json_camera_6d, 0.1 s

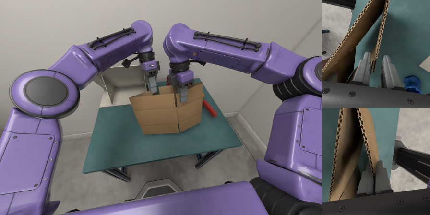R 91 -39 457, 19 78 60, 40 50 -77, 7. L -39 -86 501, 15 86 49, -39 -41 83, 23. Base. Head -8 50. Camera 572, 0 -64 -77
{"right": {"position": [0.091, -0.039, 0.457], "rotation": [0.896, -0.387, 0.219, 0.402, 0.495, -0.770], "gripper": 0.007}, "left": {"position": [-0.039, -0.086, 0.501], "rotation": [-0.910, 0.317, -0.268, -0.386, -0.407, 0.828], "gripper": 0.023}, "base": [0.000, 0.000, 0.000], "head": [-0.141, 0.872]}

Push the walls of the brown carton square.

{"right": {"position": [0.091, -0.040, 0.457], "rotation": [0.896, -0.386, 0.220, 0.403, 0.496, -0.770], "gripper": 0.000}, "left": {"position": [-0.041, -0.073, 0.507], "rotation": [-0.904, 0.347, -0.249, -0.387, -0.415, 0.824], "gripper": 0.023}, "base": [0.000, 0.000, 0.000], "head": [-0.141, 0.872]}
